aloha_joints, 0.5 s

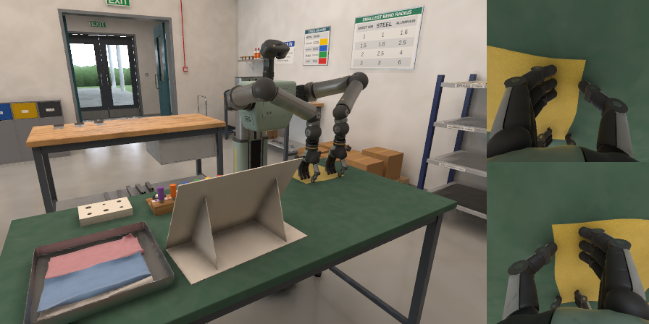R joints 104 16 -118 107 -63 8 3, 454 -50 18, -4 1 -100, -100 6 4, 34, tips 0 -27 145, 23 25 147, 0 26 147, -23 25 147. L joints 108 23 -125 109 -60 10 -12, 477 122 18, -3 0 -100, 100 -7 -3, 34, tips 0 26 144, 23 -26 147, 0 -25 147, -23 -25 147. Torso joints 685. Base. Camera 1424 -1100 537, -79 54 -30, 56 83 0
[1.893, 0.409, -2.175, 1.894, -1.044, 0.168, -0.207, 0.27, 0.000, 0.026, 0.144, 0.023, -0.026, 0.147, 0.000, -0.025, 0.147, -0.023, -0.025, 0.147, 1.824, 0.275, -2.055, 1.875, -1.100, 0.147, 0.058, 0.27, 0.000, -0.027, 0.145, 0.023, 0.025, 0.147, 0.000, 0.026, 0.147, -0.023, 0.025, 0.147, 0.685, 0.000, 0.000, 0.000]

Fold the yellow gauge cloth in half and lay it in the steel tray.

[1.883, 0.402, -2.178, 1.878, -1.047, 0.191, -0.218, 0.00, 0.000, 0.002, 0.136, 0.023, -0.011, 0.143, 0.000, -0.011, 0.143, -0.023, -0.011, 0.143, 1.814, 0.277, -2.055, 1.861, -1.100, 0.174, 0.044, 0.07, 0.000, -0.009, 0.139, 0.023, 0.015, 0.144, 0.000, 0.016, 0.144, -0.023, 0.014, 0.144, 0.684, 0.000, 0.000, 0.000]
